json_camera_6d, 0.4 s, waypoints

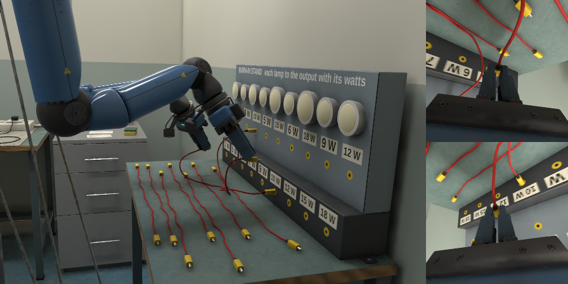R 83 26 928, 55 83 5, 21 -19 96, 11. L -29 9 1232, 41 72 55, -67 -17 72, 11. Base. Camera 361, 3 -98 -20
{"right": {"position": [0.083, 0.026, 0.928], "rotation": [-0.809, 0.517, 0.278, 0.208, -0.190, 0.960], "gripper": 0.011}, "left": {"position": [-0.029, 0.009, 1.232], "rotation": [-0.614, 0.670, -0.417, -0.673, -0.168, 0.720], "gripper": 0.011}, "base": [0.000, 0.000, 0.000]}

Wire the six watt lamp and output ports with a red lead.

{"right": {"position": [0.127, 0.005, 0.969], "rotation": [-0.806, 0.588, -0.063, -0.225, -0.206, 0.952], "gripper": 0.000}, "left": {"position": [0.019, 0.063, 1.226], "rotation": [-0.787, 0.603, -0.133, -0.308, -0.197, 0.931], "gripper": 0.000}, "base": [0.000, 0.000, 0.000]}
